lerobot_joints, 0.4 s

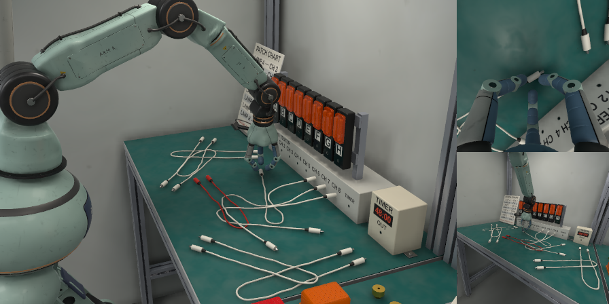R joints -8 55 74 12 39 -13, 595 131 37, 5 16 -99, 98 20 8, 24, tips 0 -20 147, 17 10 147, -17 10 146. Torso joints 280. Base. Camera 23 -1136 681, 32 86 -40, 94 -35 -2
{"j1.pos": -8.3, "j2.pos": 55.3, "j3.pos": 74.4, "j4.pos": 12.5, "j5.pos": 39.1, "j6.pos": -12.9, "grip.pos": 17, "thumb_x.pos": 0.0, "thumb_y.pos": -20.1, "thumb_z.pos": 146.6, "index_x.pos": 17.2, "index_y.pos": 10.0, "index_z.pos": 146.5, "middle_x.pos": -17.5, "middle_y.pos": 9.9, "middle_z.pos": 146.5, "t1.pos": 279.7, "forward.pos": 0.0, "left.pos": 0.0, "turn_left.pos": 0.0}

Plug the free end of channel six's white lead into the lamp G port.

{"j1.pos": -8.4, "j2.pos": 56.2, "j3.pos": 74.0, "j4.pos": 12.6, "j5.pos": 38.6, "j6.pos": -13.1, "grip.pos": 17, "thumb_x.pos": 0.0, "thumb_y.pos": -20.3, "thumb_z.pos": 146.7, "index_x.pos": 17.3, "index_y.pos": 10.1, "index_z.pos": 146.2, "middle_x.pos": -17.8, "middle_y.pos": 10.0, "middle_z.pos": 146.6, "t1.pos": 279.7, "forward.pos": 0.1, "left.pos": 0.0, "turn_left.pos": 0.0}
